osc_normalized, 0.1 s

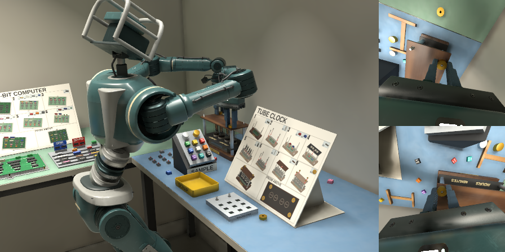R 474 15 953, -1 -1 -100, -35 94 0, 22. L 548 223 953, -1 0 -100, 100 8 -1, 22. Base. Camera -531 -1579 1512, 44 85 -28, 88 -47 -5

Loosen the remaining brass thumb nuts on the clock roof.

[0.000, 0.000, 0.000, 0.003, -0.003, 0.330, 0.75, 0.000, 0.000, 0.000, 0.000, -0.009, 0.332, 0.74, 0.000, 0.000, 0.000]
